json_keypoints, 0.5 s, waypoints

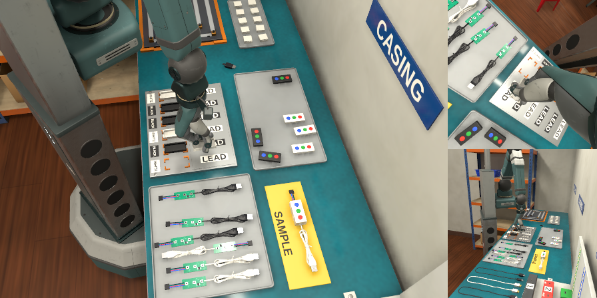R 118 -362 73, 49 -36 -80, -65 46 -61, 0, tips 43 60 112, 20 42 63, 5 44 116. Base. Camera -227 -806 846, 37 43 -82, 75 -67 -1
{"arm": {"points": [59.5, -318.7, 168.6, 124.7, -366.2, 79.3, 111.7, -357.0, 67.1], "thumb": [42.9, 59.7, 111.8], "index": [20.3, 42.3, 63.2], "middle": [4.9, 44.2, 116.3]}, "base": [0.0, 0.0, 0.000]}

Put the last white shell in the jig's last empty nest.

{"arm": {"points": [-5.3, -287.7, 130.5, 59.9, -335.0, 40.9, 46.9, -325.7, 28.9], "thumb": [41.0, 60.5, 111.4], "index": [20.2, 42.0, 64.0], "middle": [5.0, 44.1, 117.0]}, "base": [-0.2, 0.0, 0.000]}
